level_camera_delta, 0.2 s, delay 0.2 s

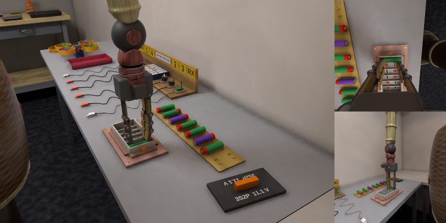R -95 407 640, 0 100 -1, -87 0 -49, 38. Camera 463, -1 47 88, 100 3 0

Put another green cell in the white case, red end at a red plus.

R540479494500500501544
